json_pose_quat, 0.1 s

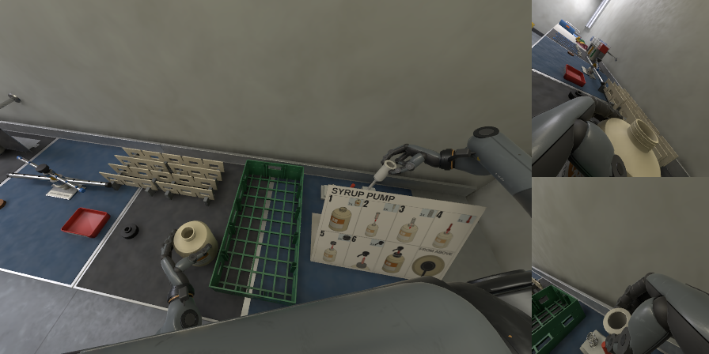R 483 -512 1041, 0 74 -67, 100 -1 0, 27, tips 17 24 124, 25 67 124, 6 67 124, -13 41 58. L 375 187 950, 87 -45 -21, -46 -89 -1, 96, tips 18 20 118, 29 -101 125, 6 -105 124, -18 -102 121. Base. Head -10 53. Camera 123 -13 1562, 59 -11 -80, -17 -98 0
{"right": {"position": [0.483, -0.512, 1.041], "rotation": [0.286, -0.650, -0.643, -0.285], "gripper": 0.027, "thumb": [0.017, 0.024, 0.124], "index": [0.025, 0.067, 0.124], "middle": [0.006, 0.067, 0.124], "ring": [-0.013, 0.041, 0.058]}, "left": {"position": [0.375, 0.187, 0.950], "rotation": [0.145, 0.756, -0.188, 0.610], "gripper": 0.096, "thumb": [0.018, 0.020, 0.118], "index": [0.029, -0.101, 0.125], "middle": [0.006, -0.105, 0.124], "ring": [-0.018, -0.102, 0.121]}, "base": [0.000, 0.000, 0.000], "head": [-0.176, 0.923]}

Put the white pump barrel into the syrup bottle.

{"right": {"position": [0.483, -0.512, 1.049], "rotation": [0.286, -0.650, -0.643, -0.286], "gripper": 0.012, "thumb": [0.018, 0.038, 0.120], "index": [0.024, 0.059, 0.123], "middle": [0.006, 0.060, 0.122], "ring": [-0.013, 0.041, 0.057]}, "left": {"rotation": [0.146, 0.756, -0.187, 0.610], "gripper": 0.091, "thumb": [0.017, 0.011, 0.121], "index": [0.028, -0.091, 0.127], "middle": [0.006, -0.094, 0.125], "ring": [-0.018, -0.098, 0.122]}, "head": [-0.174, 0.922]}
